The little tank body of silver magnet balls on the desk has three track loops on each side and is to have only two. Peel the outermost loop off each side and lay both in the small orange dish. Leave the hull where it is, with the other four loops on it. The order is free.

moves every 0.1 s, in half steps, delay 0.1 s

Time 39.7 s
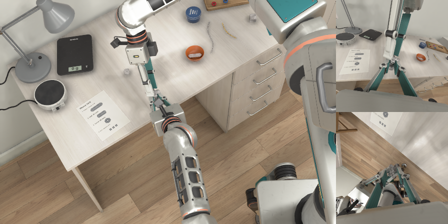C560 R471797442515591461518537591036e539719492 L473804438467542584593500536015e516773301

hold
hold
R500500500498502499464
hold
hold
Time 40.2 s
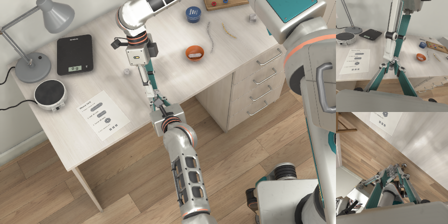C560 R471798442515591460518537591036e539719492 L473805438467543584593500536015e516773301

R501502498500500500500
hold
R501500496
hold
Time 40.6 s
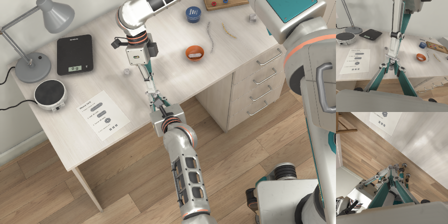C560 R471798442515590460519537591000e539719492 L473805438467543584593500537015e516773301

hold
R500498500
R500496500500500500522
hold
hold
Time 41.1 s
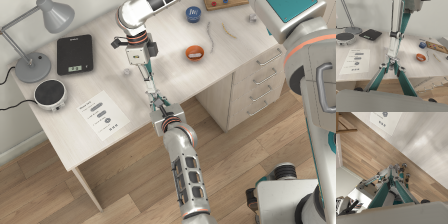C560 R471798442515590460519537591000e539719492 L473804438467542584593500536015e516773301

hold
hold
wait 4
R500502500
R501504498
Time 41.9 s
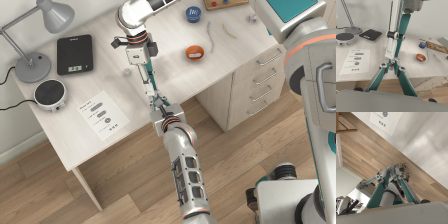C560 R471798442515590460519537591022e539719492 L473804438467542584593500536015e516773301

R501506498
R500506497
R500504497
hold
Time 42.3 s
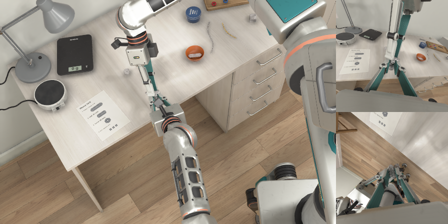C560 R471798442515590460519537591022e539719492 L473805438467543584593500537015e516773301

hold
R501502498
R501504498500500500478
hold
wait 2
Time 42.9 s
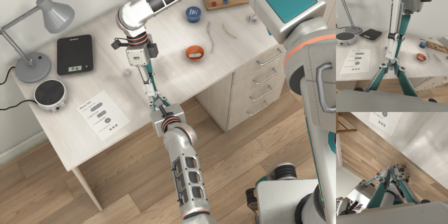C560 R471799442515591461519537591015e539719492 L473805438467543584593500537015e516773301

hold
hold
R501502498499492502500
R501502498498486506500
R501502498497478508500
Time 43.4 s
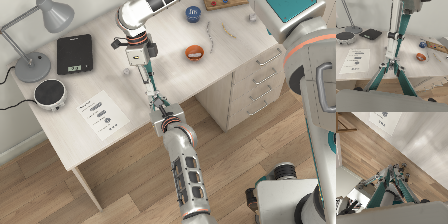C560 R471798442515591460517537591005e539719492 L473805437467543584593500537015e516773301

R501504498495476511500
R501504498495472511500e500514503
R501502498495472514500
R501502498496472512500
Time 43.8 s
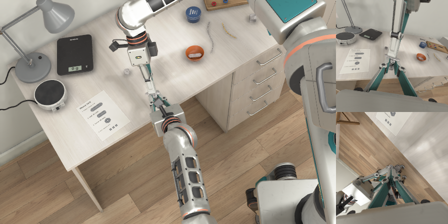C560 R471798442516590460501540592000e539720493 L473805438467543584593500537015e516773301

R501502498496480509500
hold
R501504498499496502500
R501504498500498500500
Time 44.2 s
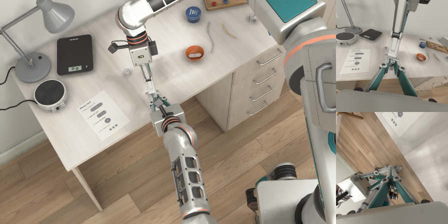C560 R471798442515590460489542590000e539721493 L473805438467543584593500537015e516773301

hold
hold
R500500500500500500500 L500500500500500500500
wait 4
R500498500501504498500
R499496502502508497523
R500494503503518492500
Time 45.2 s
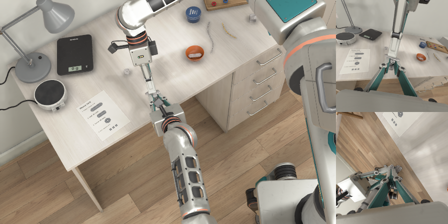C560 R471798442516591460489541590000e539721493 L473805438467543584593500537015e516773301

R500496503504526488500
R503496502505530486500
R502498501504528488500
R501498498501520491500
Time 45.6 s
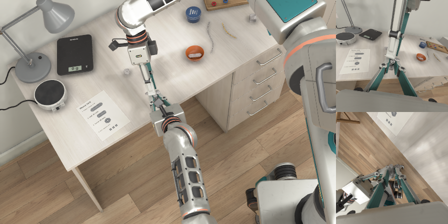C560 R471797442516590460504540592023e539720493 L473805438467543584593500537015e516773301

R500500500501510496500
hold
hold
hold
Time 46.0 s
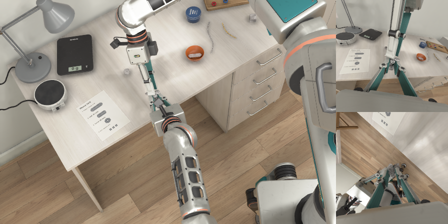C560 R471797442516590460513538591023e539719493 L473805438467543584593500537015e516773301

R502502497
R504506495
R505510494
R504510495
R502508497
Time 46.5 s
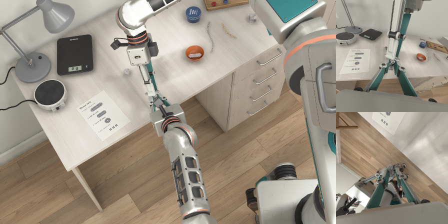C560 R471798442516590460513538591023e539719493 L473805438467543584593500537015e516773301

R502506497
hold
hold
hold
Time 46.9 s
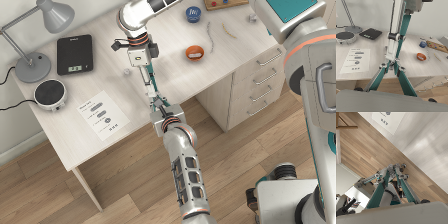C560 R472799441515590460513538592023e539719493 L473805437467544584593500537015e516773301

R501504498500500500477
hold
hold
hold
hold
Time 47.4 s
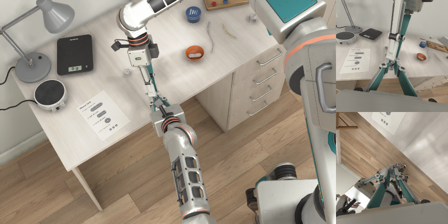C560 R472799441515590460513538592015e539719493 L473805438467543584593500537015e516773301

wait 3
R502502501
R502498501
R500494503
R499492504
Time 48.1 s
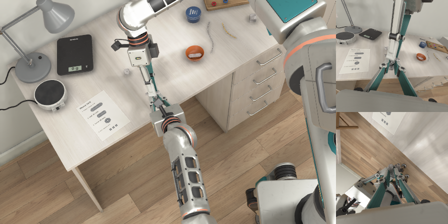C560 R472798441515590460513539591015e540719493 L473805438467543584593500536015e516773301

R499490504
R497484508
hold
R498492503
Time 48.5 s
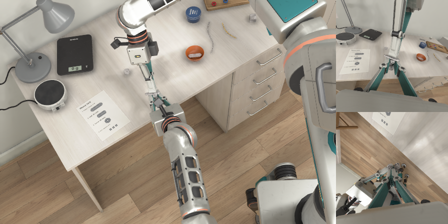C560 R471797442516590460513538591000e540719493 L473804438467543584593500537015e516773301

hold
hold
R500500500
Le493486500
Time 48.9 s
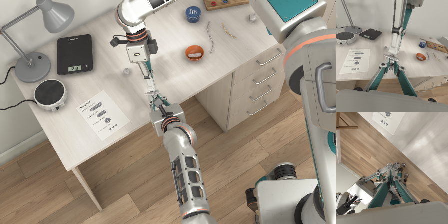C560 R471796442516590460513538592000e540718493 L473805438467543584593500537015e516773301

Le487474498
R499502502500500500523 L499498502e486468499
R489502505 L496498505e489474505
R475504507 L491500509
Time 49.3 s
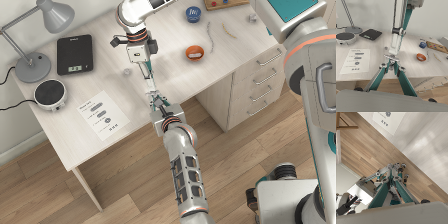C560 R471796443515590460513538592005e540718493 L473805438467543584593500537015e515770301

R459506510 L485500514
R449508512 L481500516
R452508512 L484498515
R463506510 L486498512
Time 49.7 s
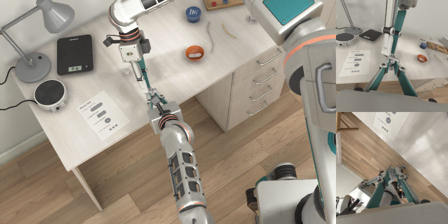C560 R464797445516590460513538591023e535719489 L471805440467543584593500536015e514767304

hold
hold
R499500502
hold
hold
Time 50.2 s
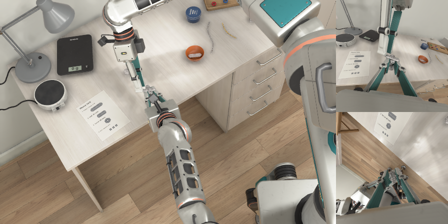C560 R461798446516590460513538592023e531719486 L469805441467543584593500537015e515765306

R500502497
R499504494
R500508493
R502510494
R504510495
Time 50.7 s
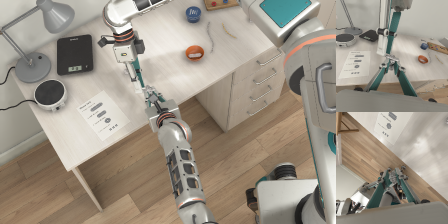C560 R460798445516590460513538592023e531719486 L469805441467543584593500537015e515765306

hold
R501504498
hold
R500502500500500500477
hold
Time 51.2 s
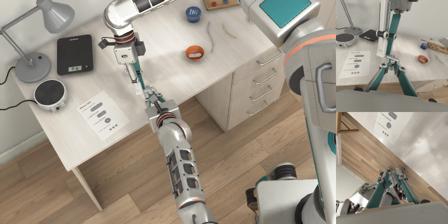C560 R461800444515590460513538592023e531720486 L469805441467543584593500537015e515765306

hold
hold
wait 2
R498500499
R494502501
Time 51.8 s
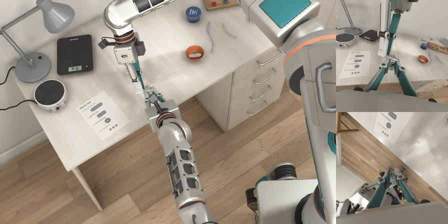C560 R461800444515590460513538592015e531720486 L469805441467543584593500537015e515765306

R490502500
R486504502
R482504504
R479504505
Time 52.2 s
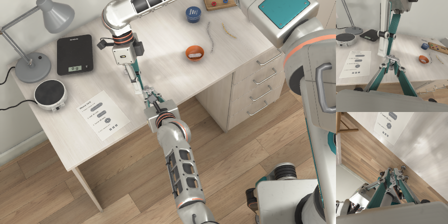C560 R460800444517590460513538591015e530720485 L468805441467543584593500537015e515765306

R479504505
R483506503
R485504504
R490504503
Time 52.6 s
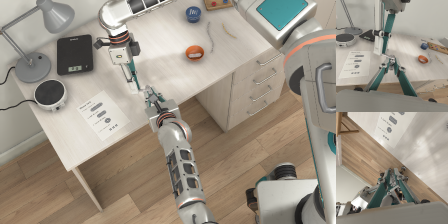C560 R456801445516590460513538591015e527721483 L469805441467543584593500537015e515765306

hold
R497500500
hold
hold
R498500499500500500510
R500500500500500500509
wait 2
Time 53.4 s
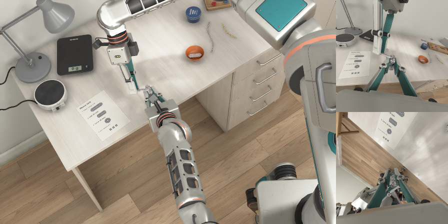C560 R455801445516590460513538591015e526721482 L469805441467543584593500537015e515765306

hold
hold
hold
hold
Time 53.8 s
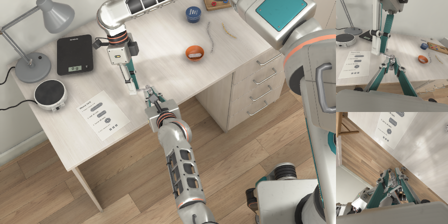C560 R455801445516590460513538591024e526721482 L469805441467543584593500537015e515765306

R503500500
R507498500
R513496499
R518496498
R521496498
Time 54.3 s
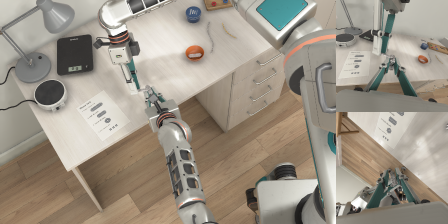C560 R457801445515590460513538591024e527721483 L469805441467543584593500537015e515765306

R517498500
R513496499
hold
hold
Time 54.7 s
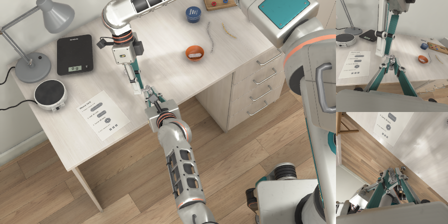C560 R459800445515590460513538592024e530720485 L469805441467543584593500537015e515765306

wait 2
R503502500
R504502498
R506502499
R506500499
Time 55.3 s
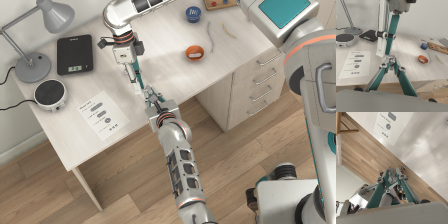C560 R460800445516590460513538591024e530720486 L469805441467543584593500537015e515765306

hold
hold
R501500498
R501500498500500500476
hold
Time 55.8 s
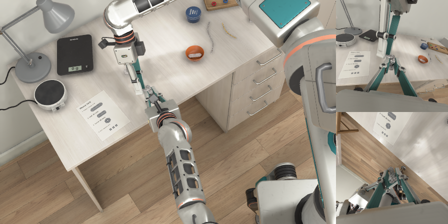C560 R461800445515590460513538591024e531720486 L469805441467543584593500536015e515765306

hold
hold
hold
hold
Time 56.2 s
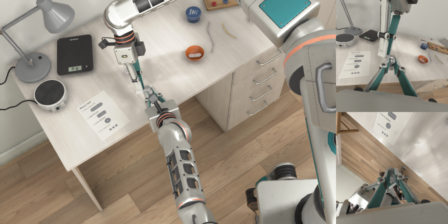C560 R461800445515590460513538592015e531720486 L469805441467543584593500537015e515765306

R500500500
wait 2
R497500500
R494502501
R490502500
R487502501
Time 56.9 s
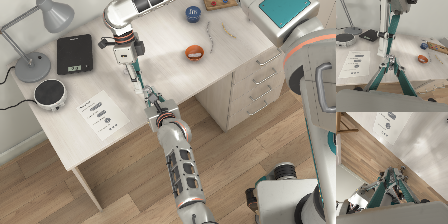C560 R460800445516590460513538591015e530720486 L469805441467543584593500537015e515765306

R484502501
R484500501
R482498502
R480494503
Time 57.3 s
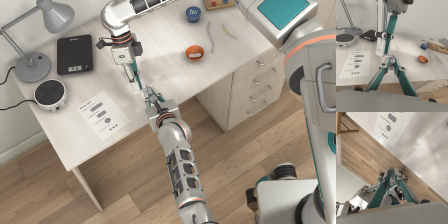C560 R458801445516590460513538591015e528721484 L469805441467543584593500537015e515765306

R483488507
R484484508 L500500500
R490486507
hold
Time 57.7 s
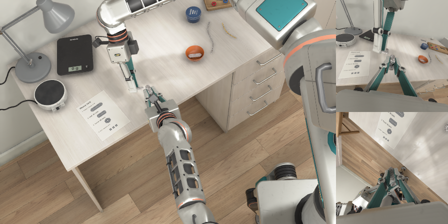C560 R455799446515590460513538591015e526720482 L469805441467543584593500537015e515765306

hold
hold
R505490511
R511482525
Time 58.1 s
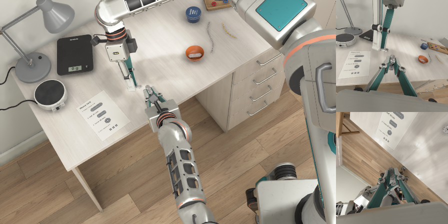C560 R454798447515590460513538591015e526720481 L469805441467543584593500537015e515765306

R531482552503498502500e537498537
R553490573506496505500
R575500591513494507500
R585508598516492509500 L500500500499502502500
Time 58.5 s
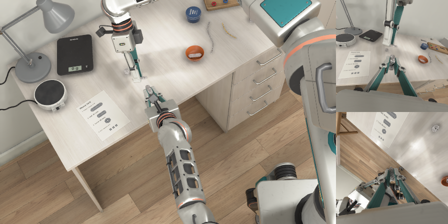C560 R460796456514592463511536593015e532719487 L469805441467543584593500537015e515765306

R588514600519490508500 L500500500495506514500
R591518600519490508500 L500500500489514529500
R591520600519490508500 L500500500480524548500
R592522598520490510500 L500498500473534564500
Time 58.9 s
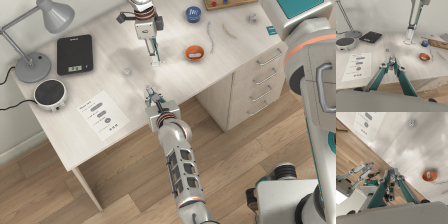C560 R476798473510596473504527596015e549720499 L469805441467543584594511532015e514764306

R590526597520490510500 L500498500466542581500e486452505
R588534596520490510500 L500498500462548593500e492468504
R587546595520490507500 L500500500459550598500e496486502
R583556590520490507500 L501500498459552598500e498498499
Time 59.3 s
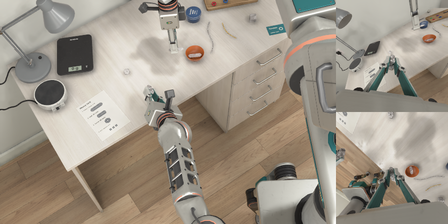C560 R492803490505599485497515599015e569727507 L469805442467543584581559502015e512757307

R576572582520492507500 L501500498462548593500e501502498
R564586571520492507500 L500498500466544584500e501502498
R547596554515494506500 L500500500474534567500
R530596534512494504500 L500500500479526549500e500500500
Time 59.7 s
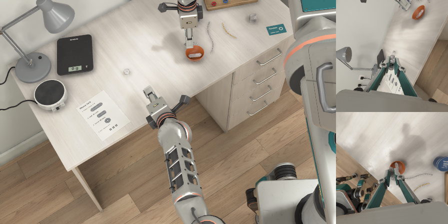C560 R505816503501600496492504600015e586737510 L469804441467543584535588469015e512757307

R514580518 L500500500488516531500
R505558506 L500498500
R503532502
R500514500
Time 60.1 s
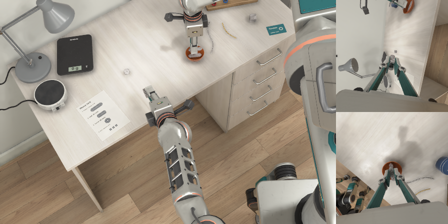C560 R507829507500600500490500599015e588739510 L469805441467543584515590460015e512757307

L500500500
hold
hold
R501510498
R503520500
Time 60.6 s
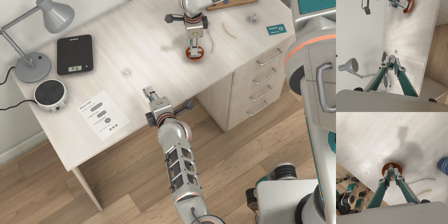C560 R507830507500600500490500599015e587739510 L469805441467543584515590460015e512757307

R503526500
R500524500
R500520500
R500518500
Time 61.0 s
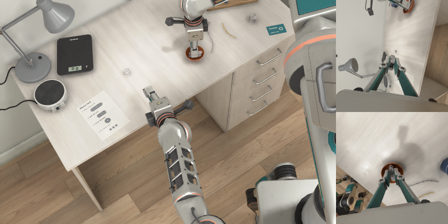C560 R508834506500600500490500599015e586738510 L469805442467543584515590460015e512757307

R500512500
R500506500
hold
hold
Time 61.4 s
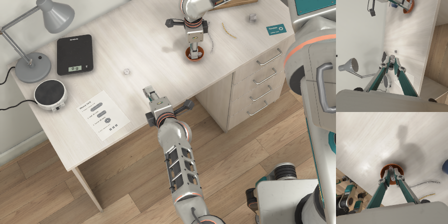C560 R508836507500600500490500599015e585738510 L469805441467543584515590460015e512757307

R501502498500500500510
R501502498500500500508
hold
hold
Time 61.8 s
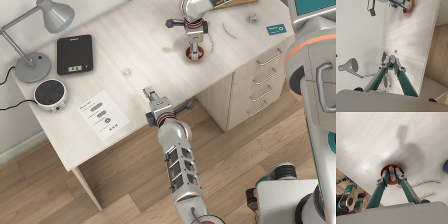C560 R508836506500600500490500599025e585738510 L469805442467543584515590460015e512757307

R500490500
R500474500
R498446499499502502500
R498416499497504500500
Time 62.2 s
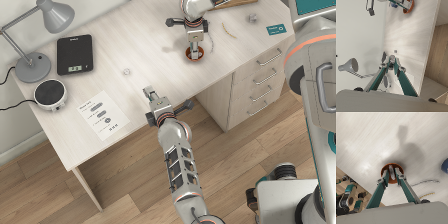C560 R508834506500600500490500599023e586738510 L469805442467543584515590460015e512757307

R496394492496514499533
R489388485492526494500
R483394473489536492500
R474406464487542491500
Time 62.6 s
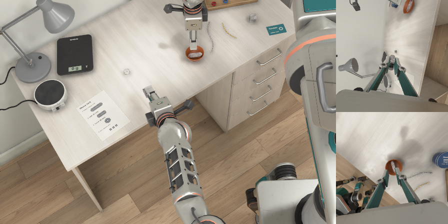C560 R507816505500600497500503600030e590740510 L469805441467543584515590460015e512757307

R467418457487544491500
R461430447488546489500
R456440441487544488500
R451450435488544486500
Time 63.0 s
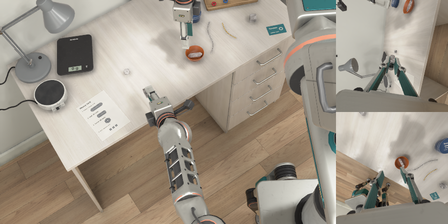C560 R501802497504599489526510596056e584735510 L469805442467543584515590460015e512757307

R449458431488544486500
R446466429488544486500
R445472426488544486500e429462478
R445478426489544485500
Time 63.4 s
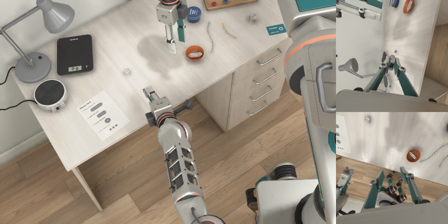C560 R492795485508598480551513585056e572726508 L469805442467543584515590460015e512757307

R443484425489544485500
R443486422490544483500
R443488422490544483500
R445490423491544481500
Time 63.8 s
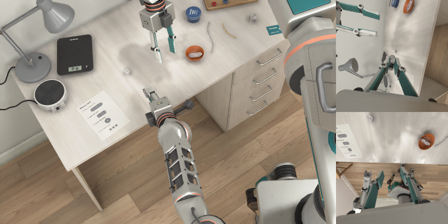C560 R482792472512595472573511567056e559720503 L469805442467543584515590460015e512757307

R444494420491542481500
R444498417491542481500e430484457
R446508414493536483500e433494456
R455524416495528486500
